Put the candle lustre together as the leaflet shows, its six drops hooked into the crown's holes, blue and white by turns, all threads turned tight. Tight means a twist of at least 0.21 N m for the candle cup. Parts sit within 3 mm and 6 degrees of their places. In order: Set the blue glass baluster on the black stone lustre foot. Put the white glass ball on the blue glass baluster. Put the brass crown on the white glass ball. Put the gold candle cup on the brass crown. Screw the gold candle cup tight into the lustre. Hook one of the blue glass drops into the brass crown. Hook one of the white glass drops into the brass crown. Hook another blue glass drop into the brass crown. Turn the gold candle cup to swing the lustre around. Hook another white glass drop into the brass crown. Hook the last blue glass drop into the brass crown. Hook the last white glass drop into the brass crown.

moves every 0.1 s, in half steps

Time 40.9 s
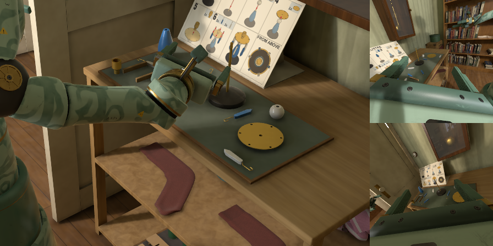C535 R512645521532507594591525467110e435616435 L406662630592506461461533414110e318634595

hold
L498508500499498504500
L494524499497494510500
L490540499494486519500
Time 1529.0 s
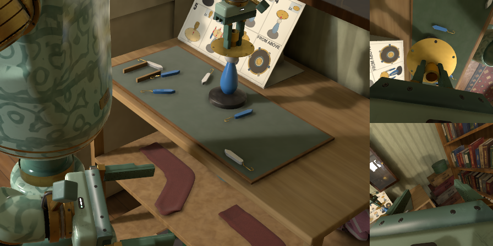C535 R498645409595507531529525408110e376632409 L537689621500600499420500440029e492581642

L500500500500500500490
L500500500500500498490
L500500500500500498490
hold
L500500500500500500500
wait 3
L500502500
hold
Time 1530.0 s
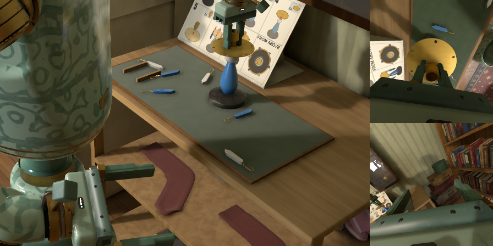C535 R498645409595507531529525408110e376632409 L537689621500600499420500440029e491581642

hold
L500502500500500500515
hold
L498500500
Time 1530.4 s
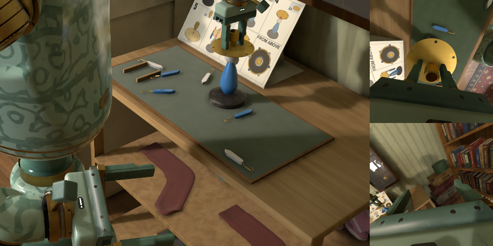C535 R498645409595507531529525408110e376632409 L537689621500600499420500440044e492581642

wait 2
L500500500
L500500500500500500460
L500500500500500500460
L500500500500500500460
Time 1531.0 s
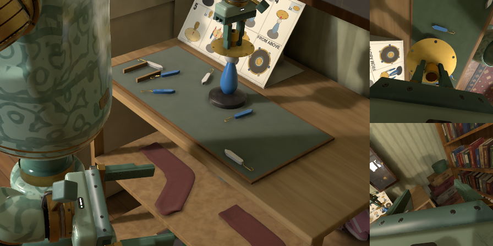C535 R498645409595507531529525408110e376632409 L537689621500600499420500440029e492581642

L500500500500500500490
L500500500500500500490
L500500500500500500490
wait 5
L500502500
hold
hold
L500502500500500500515
hold
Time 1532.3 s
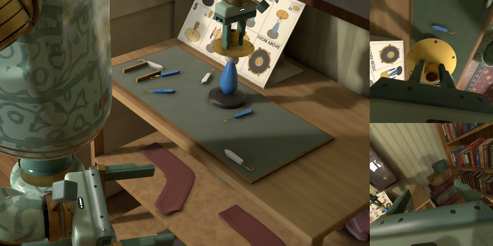C535 R498645409595507531529525408110e376632409 L537689621500600499420500440044e492581642

L500500500
hold
hold
L498500500500500500460
L498500500500500500460
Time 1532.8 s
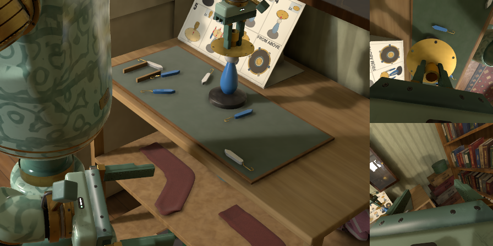C535 R498645409595507531529525408110e376632409 L537689621500600499420500440029e492581642

L500500500500500500472
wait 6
L500502500
hold
hold
L500502500500500500515
hold
